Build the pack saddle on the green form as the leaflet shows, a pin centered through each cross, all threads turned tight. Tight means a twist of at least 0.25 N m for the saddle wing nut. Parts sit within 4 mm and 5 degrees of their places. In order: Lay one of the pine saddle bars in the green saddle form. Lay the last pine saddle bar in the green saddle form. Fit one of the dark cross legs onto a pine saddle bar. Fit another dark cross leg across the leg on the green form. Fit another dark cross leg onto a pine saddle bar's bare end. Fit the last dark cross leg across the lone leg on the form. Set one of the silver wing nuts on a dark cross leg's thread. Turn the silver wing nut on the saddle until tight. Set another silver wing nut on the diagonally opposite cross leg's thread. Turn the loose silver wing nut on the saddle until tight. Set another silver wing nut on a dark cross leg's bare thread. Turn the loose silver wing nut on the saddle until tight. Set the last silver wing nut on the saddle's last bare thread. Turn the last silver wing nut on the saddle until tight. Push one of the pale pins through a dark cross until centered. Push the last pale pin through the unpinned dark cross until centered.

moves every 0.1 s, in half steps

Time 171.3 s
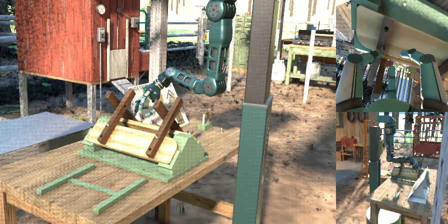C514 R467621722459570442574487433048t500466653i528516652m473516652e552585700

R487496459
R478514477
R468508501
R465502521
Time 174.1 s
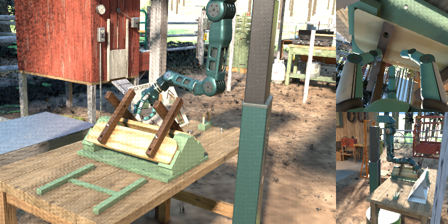C514 R466627723459570442574487434049t500465654i528516652m473516652e551585701

R505494504t500506499
R510480512t500506499
R509464503
R503452473t500505498
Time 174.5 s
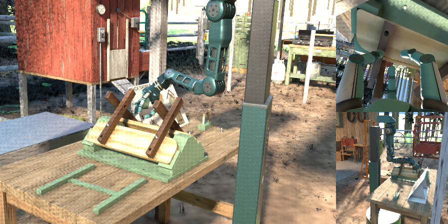C514 R467624724459570442574487433045t500470653i528516652m473516652e551585701

R495466456t500501499
R487496459t500498500
R478514479
R468508501
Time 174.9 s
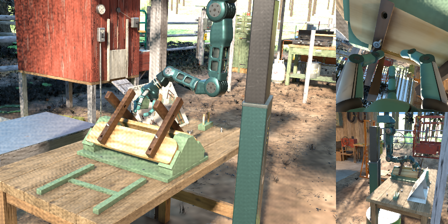C514 R465621716459570442574487434046t500470652i528516652m473516652e553585699

R465504521
R474510531
R488522534t500496501
R506530530t500495501
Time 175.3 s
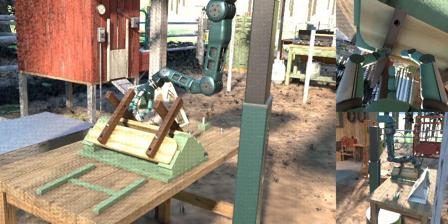C514 R460622720459570441574487434044t500472651i528516652m473516652e548584703

R523530519t500495502
R537522503t500496501
R539506499
R530486506t500501500
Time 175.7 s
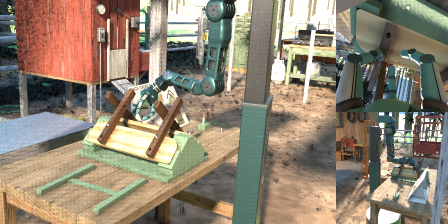C514 R465627723459570441574487434049t500464653i528516652m473516652e551585701

R515466501t500503499
R501452473t500505499
R492466457
R485496459
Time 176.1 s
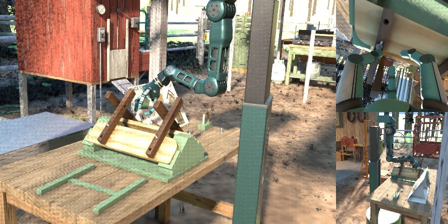C514 R466620719459570442574488433047t500468653i528516652m473516652e553585699

R478514477
R468508501
R465502521
R471510532
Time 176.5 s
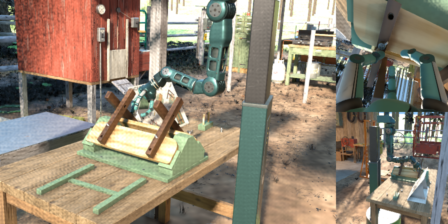C514 R461621718459570441574487434044t500472651i528516652m473516652e550585701

R488522534t500496501
R506530532t500494501
R523530519t500494501
R535522502t500496501
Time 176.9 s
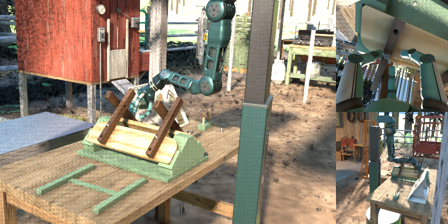C514 R461626723459570441574488434047t500467652i528516652m473516652e548584703

R539506497
R530484506t500502500
R515466501
R501454475t500505499
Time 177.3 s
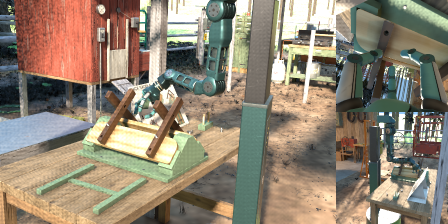C514 R467624724459570442574488433048t500466653i528516652m473516652e552585700

R492466457
R487494459
R478512477
R468508499
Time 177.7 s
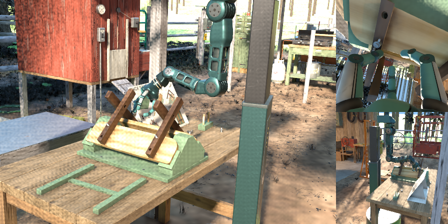C514 R465621716459570442574487434047t500468653i528516652m473516652e553585699

R465504521
R471512532
R487522536t500496501
R506530532t500495501
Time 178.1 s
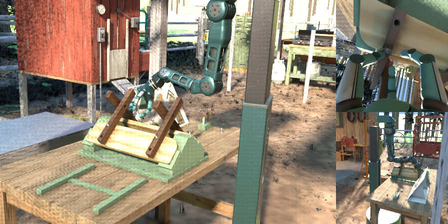C514 R460623721459570441574487434044t500472652i528516652m473516652e548584703

R523528519t500495501
R536522500
R537506496t500499501
R530486506
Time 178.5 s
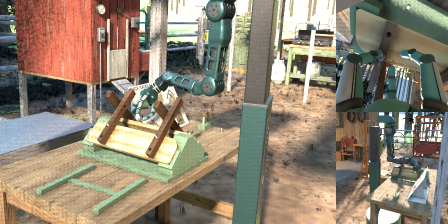C514 R465627723459570441574487434049t500464653i528516652m473516652e551585701

R515466501t500503500
R502452475t500505499
R492466457
R485496459t500502499
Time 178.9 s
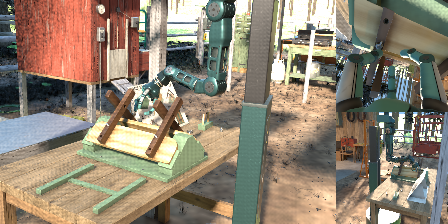C514 R466620719459570442574488433047t500468653i528516652m473516652e553585699

R478514477
R471506498
R469500516
R472506526
